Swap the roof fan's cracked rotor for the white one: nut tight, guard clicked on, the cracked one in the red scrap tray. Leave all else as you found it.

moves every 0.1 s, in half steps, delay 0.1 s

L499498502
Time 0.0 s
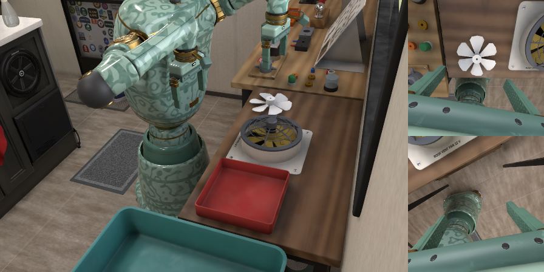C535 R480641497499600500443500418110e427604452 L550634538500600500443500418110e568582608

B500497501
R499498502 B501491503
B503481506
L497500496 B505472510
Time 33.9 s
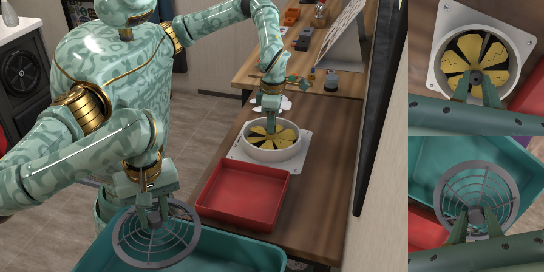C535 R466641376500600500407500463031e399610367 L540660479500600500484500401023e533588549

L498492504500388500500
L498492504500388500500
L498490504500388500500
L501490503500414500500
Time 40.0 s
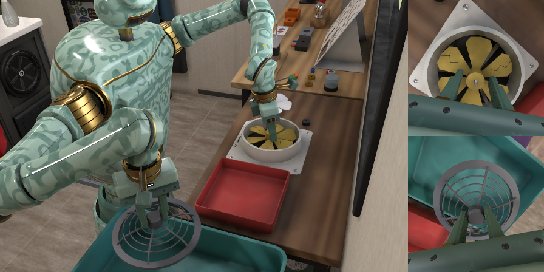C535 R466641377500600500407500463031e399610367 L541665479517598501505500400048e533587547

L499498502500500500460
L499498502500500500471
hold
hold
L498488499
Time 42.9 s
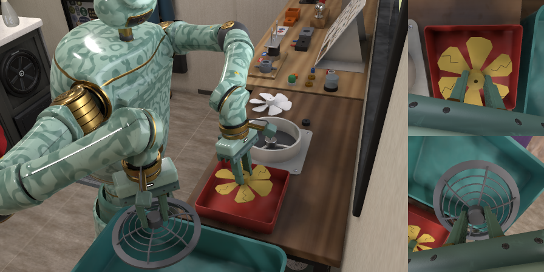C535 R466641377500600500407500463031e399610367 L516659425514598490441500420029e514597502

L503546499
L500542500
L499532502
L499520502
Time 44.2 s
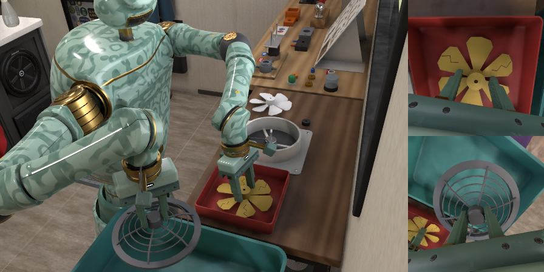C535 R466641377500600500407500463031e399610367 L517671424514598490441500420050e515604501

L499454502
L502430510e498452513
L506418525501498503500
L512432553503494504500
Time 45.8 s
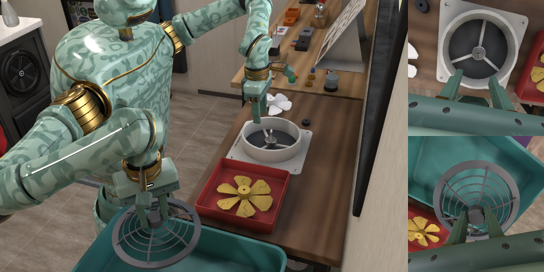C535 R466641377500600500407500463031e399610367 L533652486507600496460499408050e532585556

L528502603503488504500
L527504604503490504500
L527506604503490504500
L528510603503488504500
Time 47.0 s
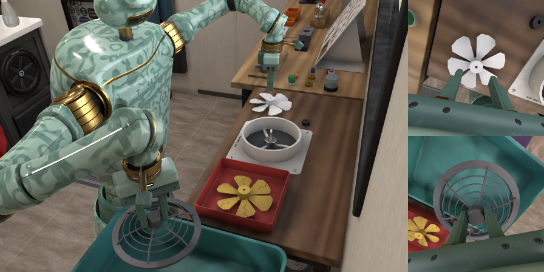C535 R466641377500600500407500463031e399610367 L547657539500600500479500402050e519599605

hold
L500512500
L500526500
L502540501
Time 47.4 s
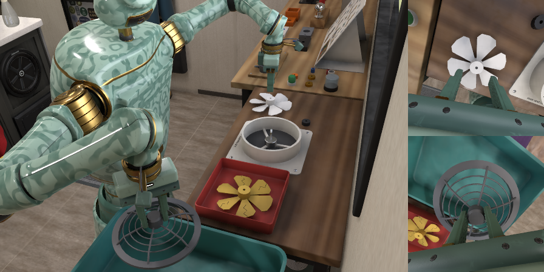C535 R466641377500600500407500463031e399609367 L547659539500600500479500402050e519599605

L503550499
L500548500
L500538500
L500528500
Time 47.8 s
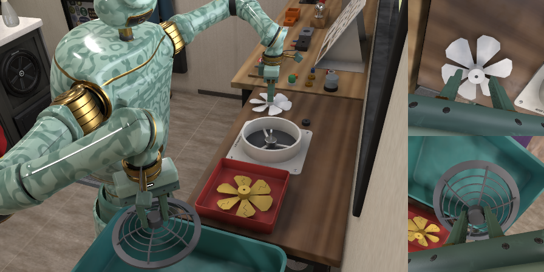C535 R466641377500600500407500463031e399610367 L547669539500600500479500402050e520603604

L500518500
L497508501
hold
hold
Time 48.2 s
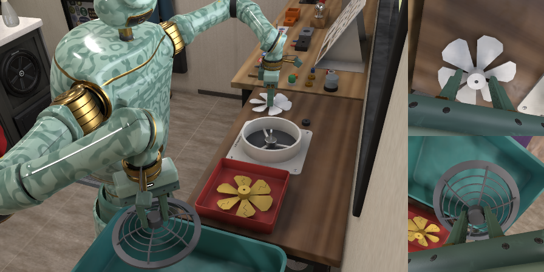C535 R466641377500600500407500463031e399610367 L547672539500600500479500402050e521605604

L500498500500500500460
L500500500500500500460
L500500500500500500460
hold
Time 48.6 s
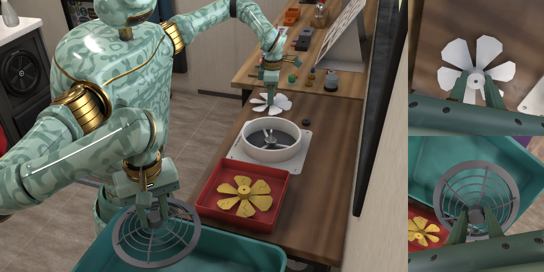C535 R466641377500600500407500463031e399610367 L547672539500600500479500402030e521605604

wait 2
L499476502
L498450499
L496424494
L495410482500498500500
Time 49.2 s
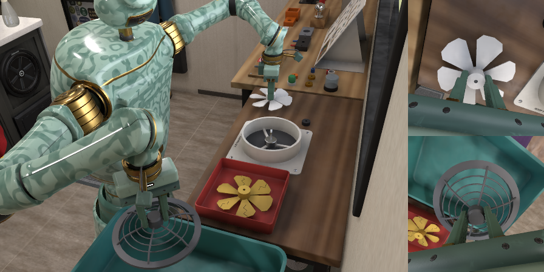C535 R466641377500600500407500463031e399610367 L547665538500600500479500402030e520603605

L493420454500494500500
L491446427500490500500
L489472405500488500500
L487490395500486500500
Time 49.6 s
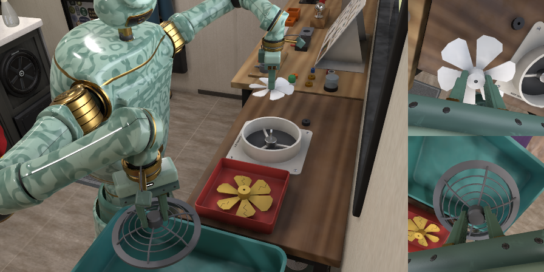C535 R466641377500600500407500463031e399609367 L546651527500600500484500401030e523594597

L486500393500486500500
L484502392498486499500
L484502392497486501500
L486502393497486501500
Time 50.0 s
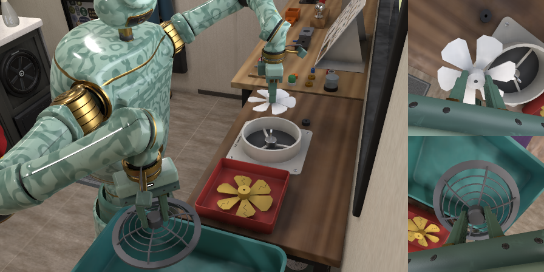C535 R466641377500600500407500463031e399610367 L543650504500600501495501400030e530587576

L488504394498488499500
L489508401498488499500
L491512429498490499500
L493514459
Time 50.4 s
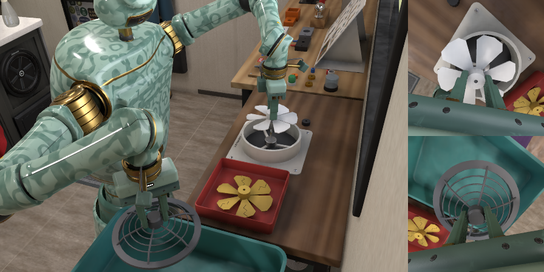C535 R466641376500600500407500463031e399609367 L540652482499600501504501400030e532584554

L497510483498498499500
hold
L501500503498500499500
hold
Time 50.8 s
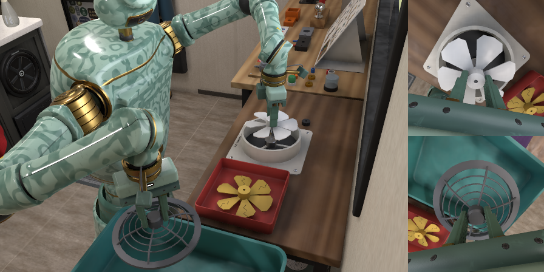C535 R466641377500600500407500463031e399610367 L540653479500600500505500400030e532585549

hold
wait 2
L498504499
L497508501
L499514502
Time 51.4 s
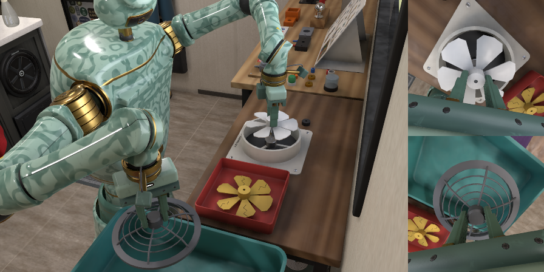C535 R466641377500600500407500463031e399610367 L540654479500600500505500400030e532586549

L499516502
L499514502
L499508502
hold
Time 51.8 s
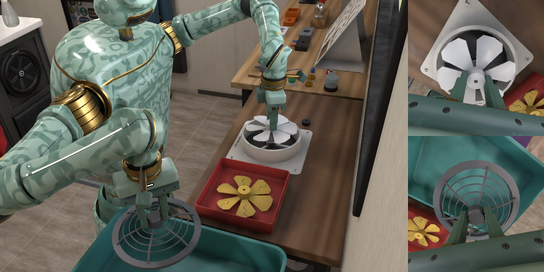C535 R466641377500600500407500463031e399610367 L540657479500600500505500400030e533587549

hold
hold
L500504500500494500500
L500510500500486500500
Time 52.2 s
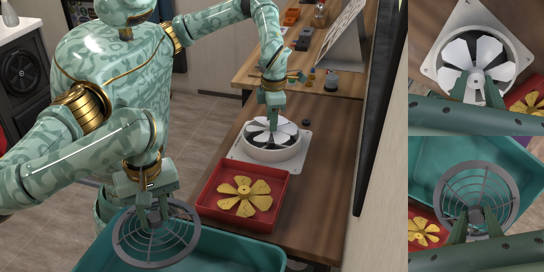C535 R466641377500600500407500463031e399610367 L540658479500600500506500400030e533588549

L500518500500478500500
L500522500500472500500
L500524500500470500500
L500522500500470500500
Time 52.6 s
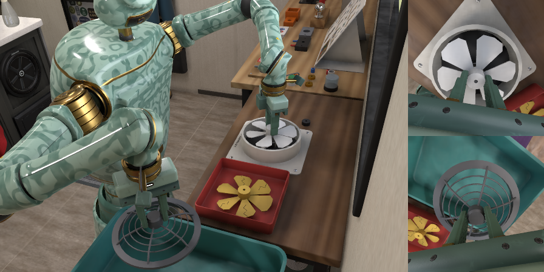C535 R466641377500600500407500463031e399610367 L540662479500600500523500403030e533588548

L500518500500476500500
L500514500498482499500
L500508500498490499500
hold
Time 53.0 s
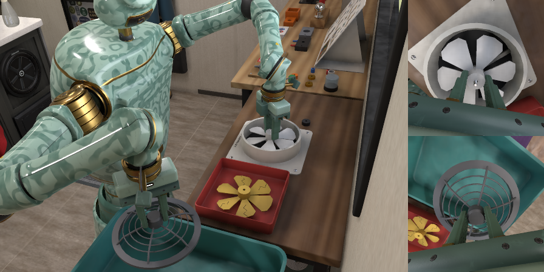C535 R466641377500600500407500463031e399610367 L540666479500600500539500408030e533589547

hold
L500502500500500500516
hold
hold
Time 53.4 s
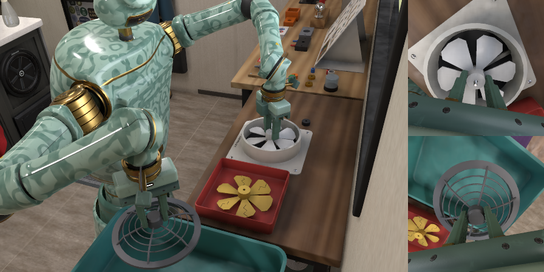C535 R466641377500600500407500463031e399610367 L540666479500600500539500408046e533588547

hold
L497494501
L499476502
L505454504500502500500
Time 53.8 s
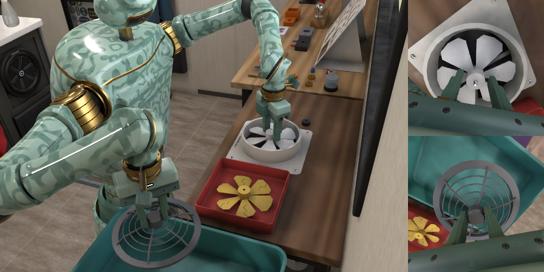C535 R466641377500600500407500463031e399610367 L540665479500600500539500408046e533589547

L520442519500506500500
L539444535500512500500
L560466554500516500500
L576490567500520500500
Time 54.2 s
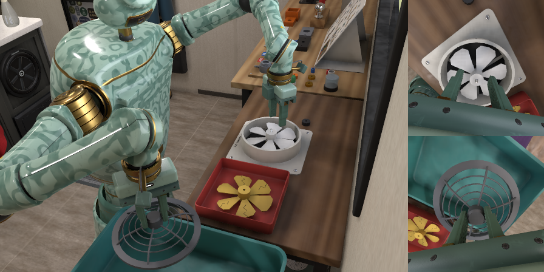C535 R466641377500600500407500463031e399610367 L546654484500600500533500406046e532584552

L584502570500524500500
L582506569500524500500
L575518566503522499500
L567532558503518499495
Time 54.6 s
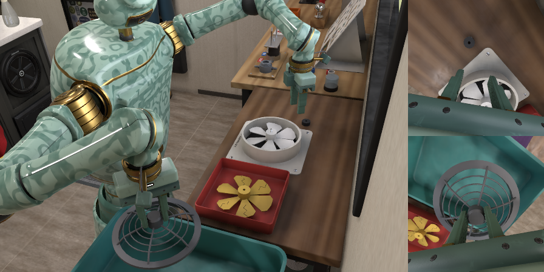C535 R466641377500600500407500463031e399610367 L563655499499600499517499401046e534590563

L546542538501512498500
L523542520
L507526508
L501508503500500500500
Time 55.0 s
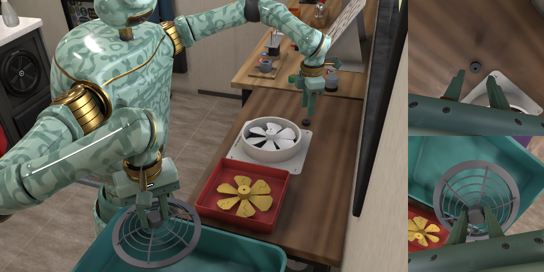C535 R466641377500600500407500463031e399610367 L572663506500600500510500400041e536597567

L498500499
hold
hold
hold
L499512502
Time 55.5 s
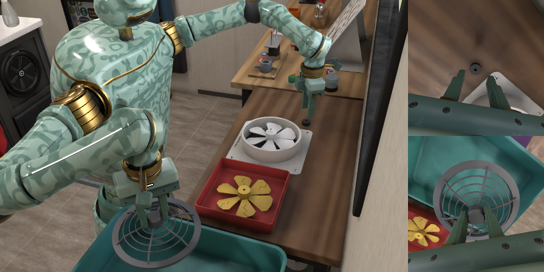C535 R466641377500600500407500463031e399610367 L572664506499600500510500400041e536598567

L499528502499500497500
L499542502e503516504
L497546501e504514497
L498536499e504516497
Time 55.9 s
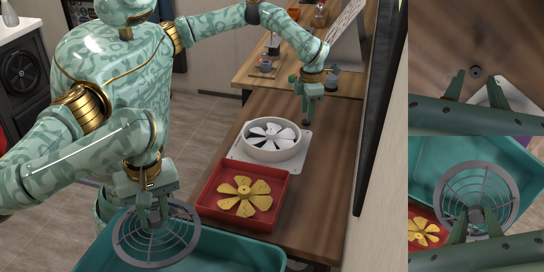C535 R466641377500600500407500463031e399610367 L572669506501600500510500400041e536601567

L500522500
hold
L499502502
hold
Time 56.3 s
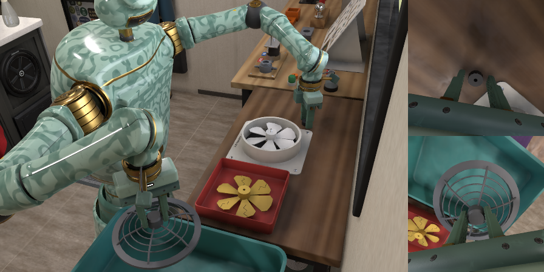C535 R466641377500600500407500463031e399610367 L572675506500600500510500400041e537603567

L498498499500500500460
L500498500
hold
hold
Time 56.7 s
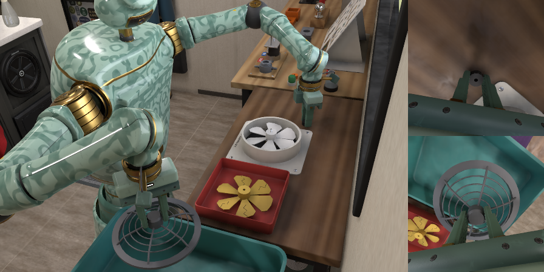C535 R466641377500600500407500463031e399610367 L572675506500600500510500400024e537603567

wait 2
L497476501500494500500
L497452501500488500500
L493426496500480500500
L487414491500472500500
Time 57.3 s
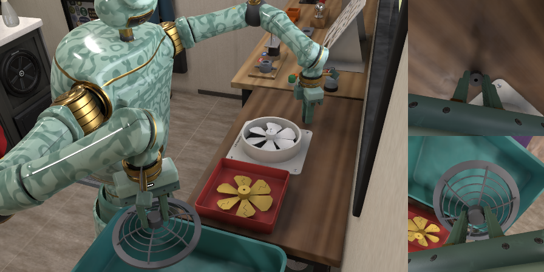C535 R466641377500600500407500463031e399610367 L572670506501600500514500401023e536600567

L471424477500466500500
L455448465499464502500
L442474451501464503500
L433492445502464501500
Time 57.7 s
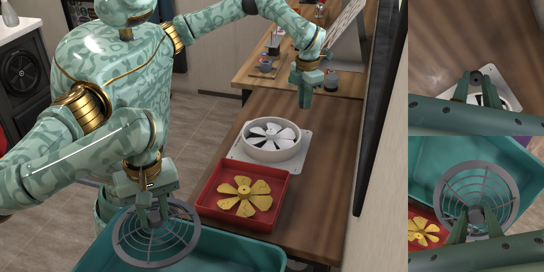C535 R466641377500600500407500463031e399610367 L566655501501600500537499407023e534590565

L429500441500464500500
L427502440498462499500
L428502442497464501500
L433504447499466502500
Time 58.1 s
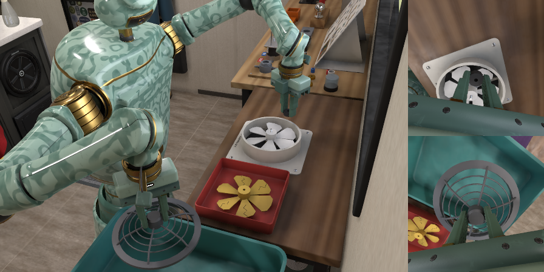C535 R466641377500600500407500463031e399610367 L552654489501600500561500421023e531583556

L447506458499474502500
L467508472500482500500
L484506488
hold
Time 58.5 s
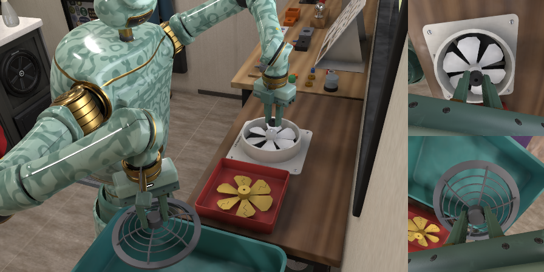C535 R466641377500600500407500463031e399610367 L540656480501600500575500434023e529579547

hold
hold
L497504501499500502500
L497510501
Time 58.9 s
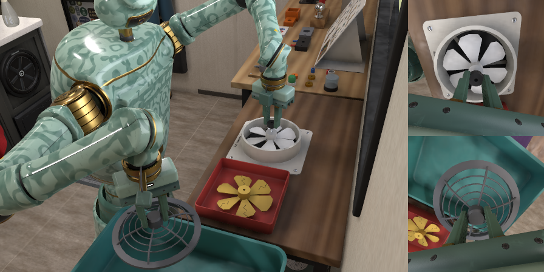C535 R466641377500600500407500463031e399610367 L540656479500600500576500435023e529579547

L500516500
L500518500
L499514502
L499510502498506499500
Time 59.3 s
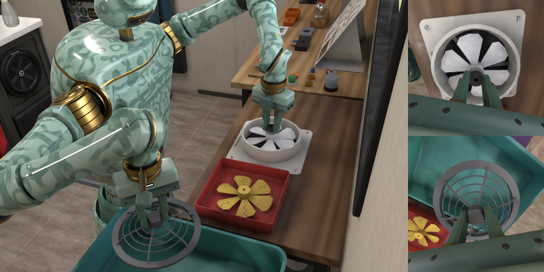C535 R466641377500600500407500463031e399610367 L540660479500600500576500435023e530581546

L499504502500538500500
L498502499500574500500
L498502499500598500500
L497502501500608500500
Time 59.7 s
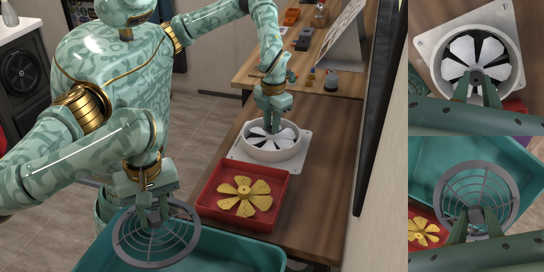C535 R466641377500600500407500463031e399610367 L540661479500600500548500412023e532584548

L497502501500614500500
L497502501500614500500
L497502501500614500500
L497502501500614500500
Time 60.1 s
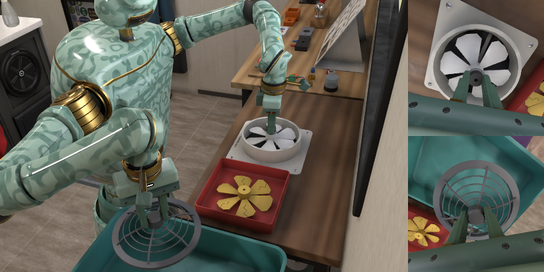C535 R466641377500600500407500463031e399610367 L540661479500600500468500405023e535593550

L497502501500614500500
L497502501500614500500
L497502501500614500500
L497502501498614499500
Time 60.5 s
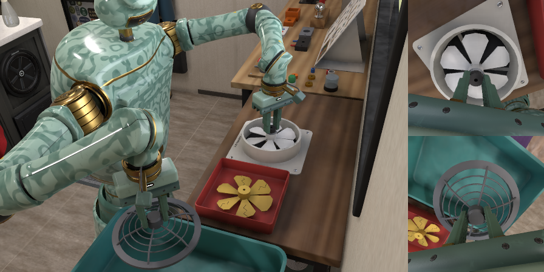C535 R466641377500600500407500463031e399610367 L540661479499600501408500460023e537601550

L497502501498614499500
L497502501498614499500
L499502502498614499500
L499502502498614499500
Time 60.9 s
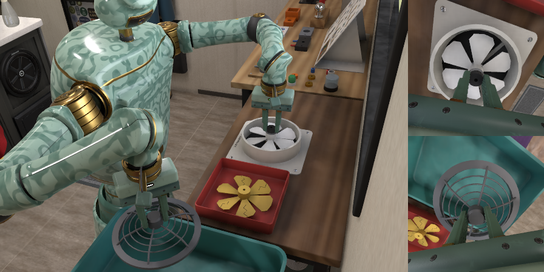C535 R466641377500600500407500463031e399610367 L540661479500600501409500541023e538609550

L499502502498614499500
L499502502498614499500
L499502502498614499500
L499502502498614499500
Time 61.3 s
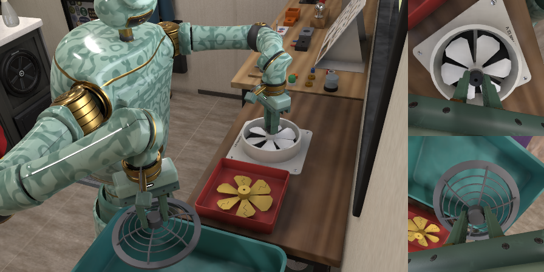C535 R466641376500600500407500463031e399610367 L540661479500600501469499595023e538616550

L499502502498614499500e495548493
L497502501498614499500
L497502501498614499500
L497502501497614501500e497526496
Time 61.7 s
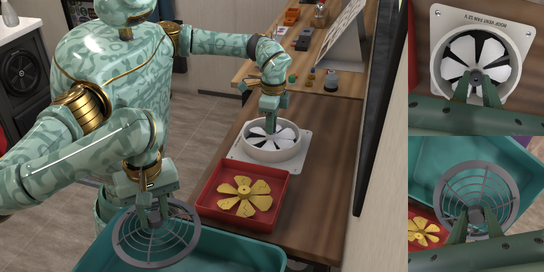C535 R466641377500600500407500463031e399609367 L540661479501600501550499587023e537625548

L497502501497614501500e499512502
L497502501497614501500e499508502
L497502501497614501500e499508502
L497502501497614501500e499506502
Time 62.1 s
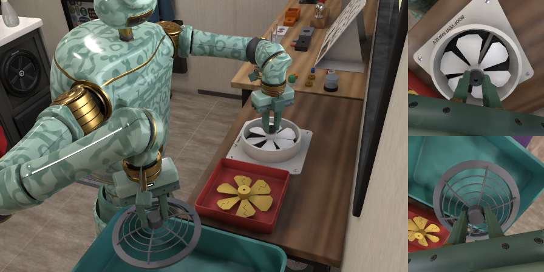C535 R466641377500600500407500463031e399610367 L540661479501600500598499522023e537627547

L497502501497614501500
L497502501497614501500
L497502501499606502500
L496502500499592502500
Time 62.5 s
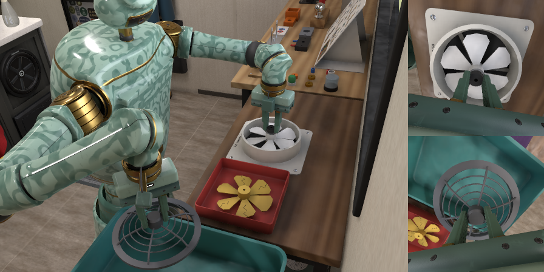C535 R466641376500600500407500463031e399610367 L540661479500600500582500443023e537630547

L496502500497558501500
hold
L496502500499504502500
hold
